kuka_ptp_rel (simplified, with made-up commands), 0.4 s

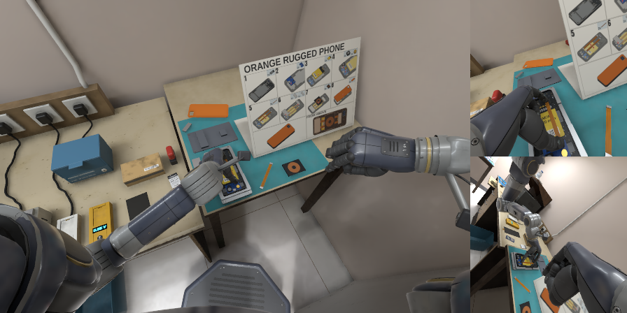R joints 92 69 -80 119 124 -67 -64, 349 -172 222, 23 40 -89, 11 90 43, 0, tips 21 44 80, 17 48 124, 6 43 74, -10 40 66, -22 39 60. L joints 60 21 -103 116 -11 -80 85, 435 61 33, 21 -37 -91, -88 -47 -1, 56, tips 16 0 124, 15 -95 125, 7 -45 62, -10 -43 56, -22 -42 51. Torso joints 554. Base. Head 6 56. Camera 102 6 603, 55 6 -83, 11 -99 0

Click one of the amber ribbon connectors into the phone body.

R: PTP_REL {A1 -0.27, A2 0.05, A3 0.01, A4 -0.25, A5 -0.01, A6 0.03, A7 0.02}
L: PTP_REL {A1 1.66, A2 0.37, A3 -2.29, A4 -1.37, A5 -0.30, A6 1.81, A7 1.15}
L: GRIP(40.2)
